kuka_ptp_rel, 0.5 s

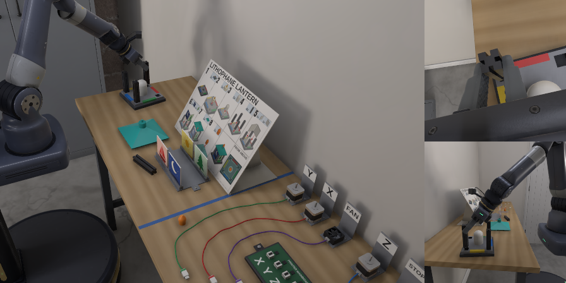R joints -31 35 93 -47 21 64, 572 244 121, 64 8 -77, 12 -99 0, 19. Torso joints 474. Base. Camera 71 -1211 850, 41 69 -59, 88 -48 5

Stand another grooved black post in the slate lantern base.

PTP_REL {A1 0.05, A2 0.19, A3 0.21, A4 -0.86, A5 -0.64, A6 1.16}
GRIP(8.6)
